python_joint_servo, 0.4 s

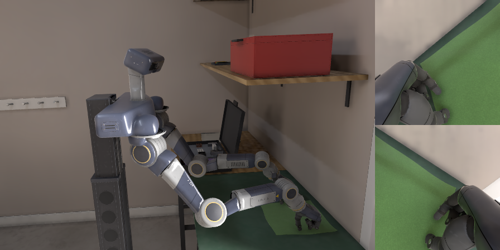R joints 21 50 -47 53 35 -53 14, 680 -158 18, -1 17 -99, 100 7 0, 15, tips 15 25 124, 15 67 126, 6 44 74, -10 40 66, -22 39 59. L joints -16 47 0 48 -11 -59 19, 680 50 17, 1 -1 -100, -100 1 -1, 15, tips 15 -26 125, 16 -68 126, 6 -44 74, -10 -41 66, -21 -39 60. Torso joints 580. Base. Camera 195 -1169 721, 3 97 -25, 100 -4 -4
right.servo_j([0.366, 0.869, -0.822, 0.928, 0.616, -0.932, 0.242])
right.gripper.move(0.015)
right.move_thumb(0.015, 0.025, 0.124)
right.move_index(0.015, 0.067, 0.126)
right.move_middle(0.006, 0.044, 0.074)
right.move_ring(-0.010, 0.040, 0.066)
right.move_little(-0.022, 0.039, 0.059)
left.servo_j([-0.286, 0.815, 0.000, 0.840, -0.192, -1.022, 0.330])
left.gripper.move(0.015)
left.move_thumb(0.015, -0.026, 0.125)
left.move_index(0.016, -0.068, 0.126)
left.move_middle(0.006, -0.044, 0.074)
left.move_ring(-0.010, -0.041, 0.066)
left.move_little(-0.021, -0.039, 0.060)
torso.move(0.580)
base.move(0.000, 0.000, 0.000)

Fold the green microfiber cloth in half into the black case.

right.servo_j([0.362, 0.867, -0.821, 0.918, 0.615, -0.923, 0.240])
right.move_thumb(0.015, 0.026, 0.124)
right.move_little(-0.021, 0.039, 0.059)
left.servo_j([-0.285, 0.817, -0.001, 0.821, -0.194, -1.006, 0.333])
left.gripper.move(0.014)
left.move_thumb(0.015, -0.025, 0.125)
left.move_index(0.015, -0.068, 0.126)
left.move_ring(-0.010, -0.041, 0.065)
